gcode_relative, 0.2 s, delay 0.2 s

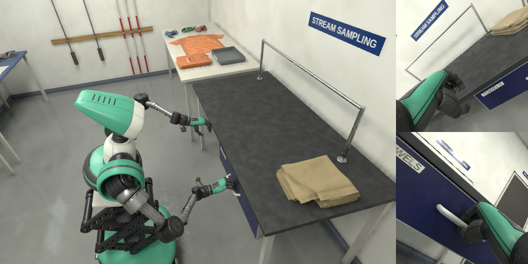R 633 -81 683, 82 -1 -57, 57 2 82, 0, tips 14 43 122, 21 49 123, 5 49 122, -12 49 119, -28 55 110. L 553 204 887, 38 1 -93, -93 -1 -38, 36, tips 15 -21 124, 21 -72 125, 4 -73 125, -13 -73 121, -28 -74 109. Base. Camera 303 -951 1830, 14 77 -62, 97 -23 -7

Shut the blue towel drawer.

T1 M100 (thumb) -1.5 -11.7 3.4
T1 M100 (index) 0.7 7.1 2.1
T1 M100 (middle) -0.1 3.4 0.5
T1 M100 (ring) 0.0 1.7 0.1
T1 M100 (little) -0.4 3.2 0.5
T2 G91 G1 X0.0 Y0.0 Z0.0 A0.0 B0.0 C0.0 S36.3
